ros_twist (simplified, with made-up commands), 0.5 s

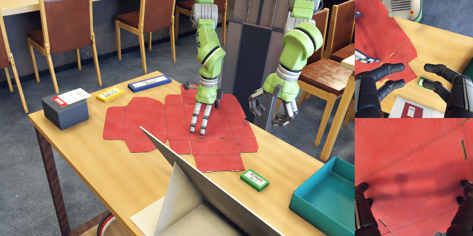R 427 22 0, 0 1 -100, -98 -20 0, 126, tips 18 -94 132, 18 96 132, -18 97 132, -18 -95 133. L 492 254 135, 0 -17 -99, 4 98 -17, 35, tips 18 26 131, 18 -25 131, -18 -25 131, -18 25 131. Base. Camera 1336 441 672, -72 -42 -56, -53 85 4

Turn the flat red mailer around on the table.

right_twist: {linear: {x: 0.000, y: 0.000, z: -0.001}, angular: {x: 0.00, y: 0.00, z: 0.00}}
right_gripper: {position: 0.126}
right_thumb: {thumb_x: -0.001, thumb_y: -0.002, thumb_z: -0.001}
right_index: {index_x: 0.000, index_y: 0.004, index_z: -0.003}
right_middle: {middle_x: 0.000, middle_y: 0.005, middle_z: -0.003}
right_ring: {ring_x: 0.000, ring_y: -0.005, ring_z: -0.003}
left_twist: {linear: {x: -0.013, y: -0.027, z: -0.039}, angular: {x: 0.07, y: -0.03, z: -0.44}}
left_gripper: {position: 0.053}
left_thumb: {thumb_x: 0.000, thumb_y: 0.006, thumb_z: 0.003}
left_index: {index_x: 0.000, index_y: -0.005, index_z: 0.003}
left_middle: {middle_x: 0.000, middle_y: -0.005, middle_z: 0.003}
left_ring: {ring_x: 0.000, ring_y: 0.005, ring_z: 0.003}
cmd_vel: {linear: {x: 0.000, y: 0.000}, angular: {z: 0.000}}
